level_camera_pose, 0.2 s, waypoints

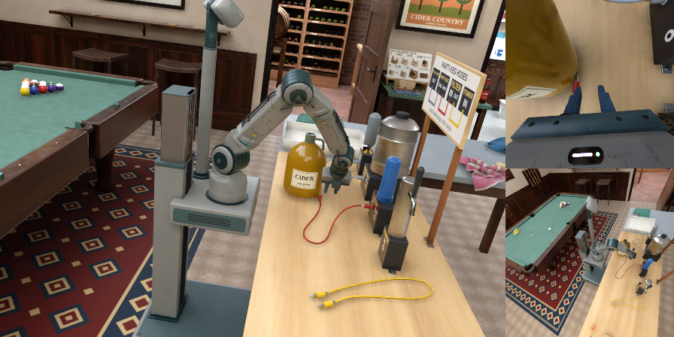R 403 738 1604, 2 87 50, 100 0 -4, 31. Base. Camera 797, 4 39 92, 99 -11 0
R601685651502587550600500496031 B500500500

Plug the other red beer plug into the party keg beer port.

R598684648503589546600500493038
